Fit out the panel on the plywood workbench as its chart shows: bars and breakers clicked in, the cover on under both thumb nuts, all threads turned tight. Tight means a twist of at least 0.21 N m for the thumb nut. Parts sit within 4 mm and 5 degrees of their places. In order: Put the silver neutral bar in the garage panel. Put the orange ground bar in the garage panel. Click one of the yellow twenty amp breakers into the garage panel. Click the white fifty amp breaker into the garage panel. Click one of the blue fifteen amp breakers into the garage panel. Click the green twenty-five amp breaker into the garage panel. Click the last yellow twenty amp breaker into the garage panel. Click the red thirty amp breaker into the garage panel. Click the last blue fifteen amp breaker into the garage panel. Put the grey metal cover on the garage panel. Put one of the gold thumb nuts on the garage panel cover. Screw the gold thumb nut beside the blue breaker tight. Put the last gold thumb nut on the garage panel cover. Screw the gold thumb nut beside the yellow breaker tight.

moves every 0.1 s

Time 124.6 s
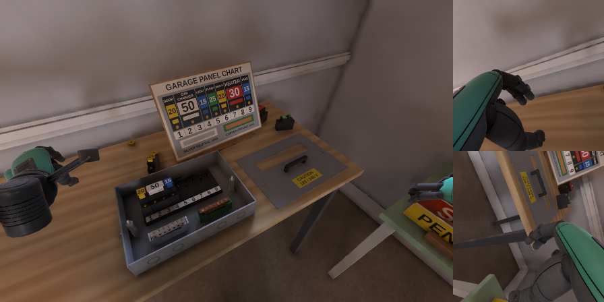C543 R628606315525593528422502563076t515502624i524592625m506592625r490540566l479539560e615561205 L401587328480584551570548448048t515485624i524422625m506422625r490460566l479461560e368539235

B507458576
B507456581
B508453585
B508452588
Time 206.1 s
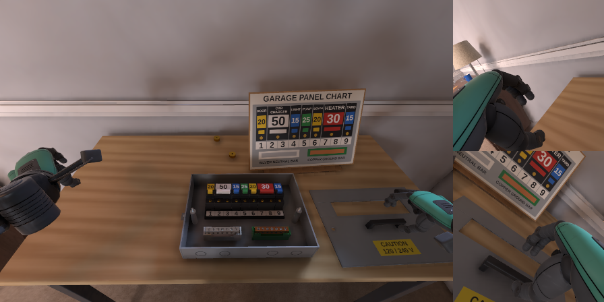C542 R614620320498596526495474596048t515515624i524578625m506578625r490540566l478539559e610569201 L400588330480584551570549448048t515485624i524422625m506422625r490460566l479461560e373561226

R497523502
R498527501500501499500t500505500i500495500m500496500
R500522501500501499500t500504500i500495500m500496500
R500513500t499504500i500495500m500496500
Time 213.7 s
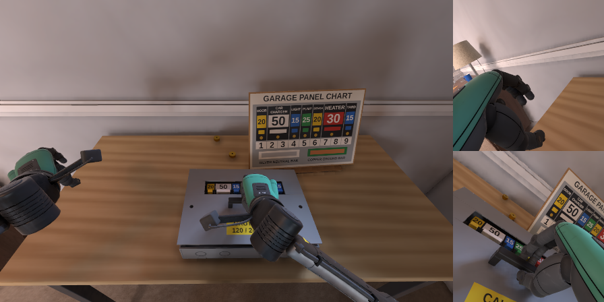C542 R512609324498595530501470595009t515531624i524555625m506556626r490542556l478542551e584599248 L400588330480584551570548448048t515485624i524422625m506422625r490460566l479461560e373561225

R500499499501500499500
R500500499
R499500499502500499500
R500500499502501499500
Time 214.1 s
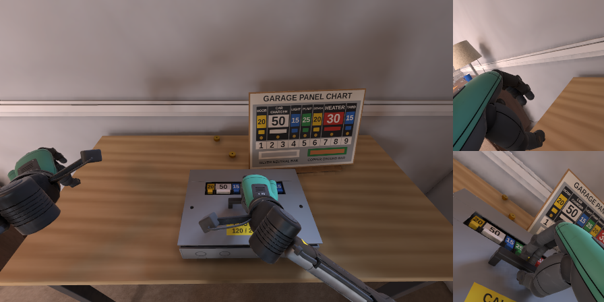C542 R511609324500595532501468595009t515531624i524555625m506556626r490542556l478542551e584599247 L400588330480584551570548448048t515485624i524422625m506422625r490460566l479461560e373561225

R500501499
R500502499
R500502499
R500502499
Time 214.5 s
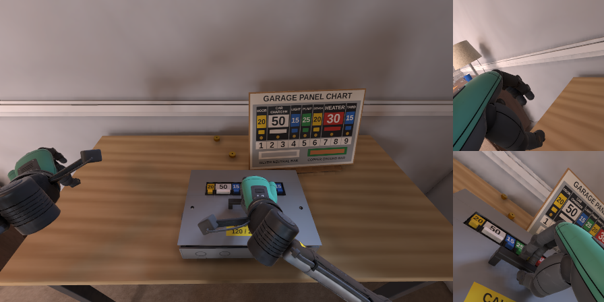C542 R512611324500595532502468595009t515531624i524555625m506556626r490542556l478542551e584599247 L400588330480584551570548448048t515485624i524422625m506422625r490460566l479461560e373561225

R500503499
R500502499
R500501499
hold
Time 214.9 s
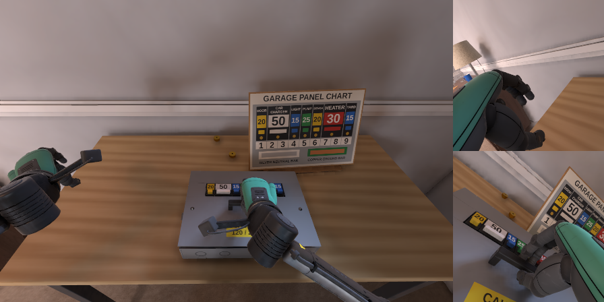C542 R512612324500595532502468595009t515531624i524555625m506556626r490542556l478542551e584599246 L400588330480584551570548448048t515485624i524422625m506422625r490460566l479461560e373561225

hold
hold
R500501499
R500503499
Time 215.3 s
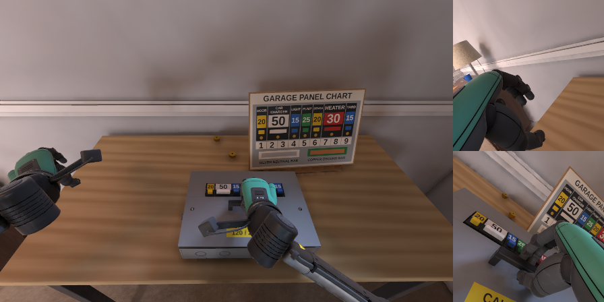C542 R512612324500595532502468595009t515531624i524555625m506556626r490542556l478542551e584599246 L400588330480584551570548448048t515485624i524422625m506422625r490460566l479461560e373561225

R500505499e502498502
R500504500
R500503500
hold
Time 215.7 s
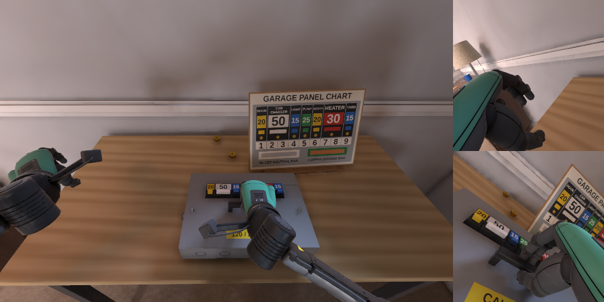C542 R512614324500595533502467595009t515531624i524555625m506556626r490542556l478542551e585599246 L400588330480584551570548448048t515485624i524422625m506422625r490460566l479461560e373561225

R500500499
hold
R500500499
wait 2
R500502499t502511497i499494498m500494497
Rt500499500i500499500m500499500
Ri500501500m500501500
Rt500498500i500502500m500502500
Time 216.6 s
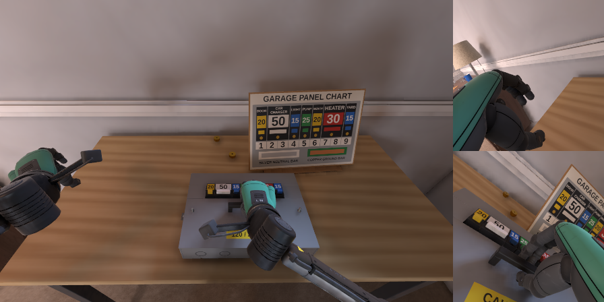C542 R511614324500595533502467594013t515529624i524557626m506558626r490542556l478542551e585599246 L400588330480584551570548448048t515485624i524422625m506422625r490460566l479461560e373561226

R500502500t500498500i500502500
Rt500498500i500503500m500503500
Rt500493500i500510500m500510500r500500503l500499503
Rt500496500r500499504
Rt500499500r500498507l501498506
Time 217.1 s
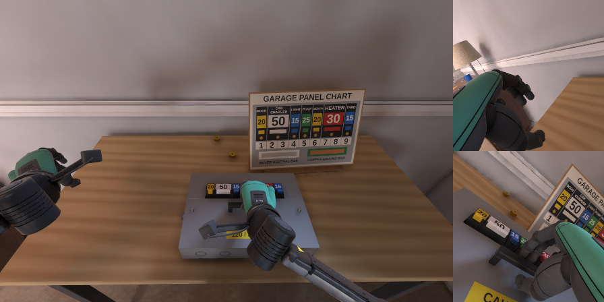C542 R512615324500595533502467595024t515525624i524564626m506565626r490542558l478541552e585599246 L400588330480584551570548448048t515485624i524422625m506422625r490460566l479461560e373561226

hold
R500499500r500500504l500500503
R500495500m500500499r500500502l500500502
R500488500r500500502
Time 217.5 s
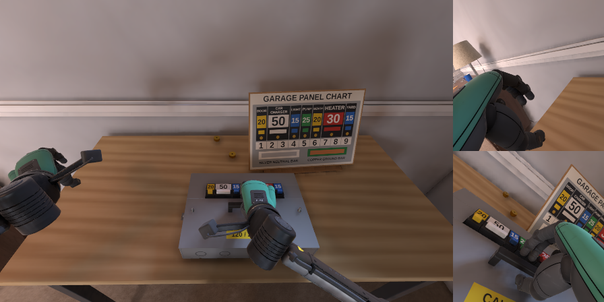C542 R511614324500595533502467594028t515525624i524568626m506568626r490540564l478540558e585599246 L400588330480584551570548448048t515485624i524422625m506422625r490460566l479461560e373561226

R500481500
R500476499l501500501
R500473499
R500477500
